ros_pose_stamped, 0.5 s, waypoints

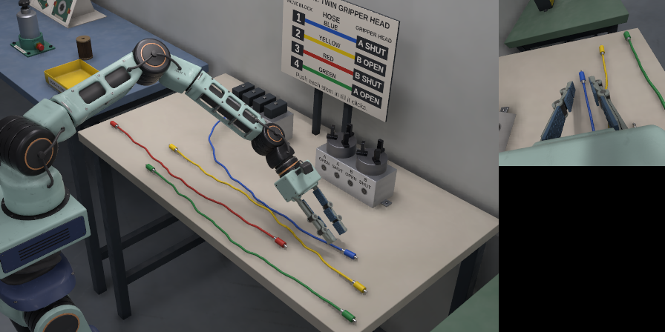R 607 -388 54, 10 -77 -64, -99 -14 1, 36. Base. Camera -407 -1231 1156, 54 62 -57, 75 -66 0
pose: {position: {x: 0.6067, y: -0.3880, z: 0.0539}, orientation: {x: 0.684, y: -0.592, z: 0.320, w: 0.283}}
gripper: {position: 0.0356}
base: {forward: 0.0000, left: 0.0000, turn_left: 0.000}

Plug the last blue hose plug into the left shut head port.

pose: {position: {x: 0.6119, y: -0.4245, z: 0.0245}, orientation: {x: 0.683, y: -0.591, z: 0.323, w: 0.283}}
gripper: {position: 0.0266}
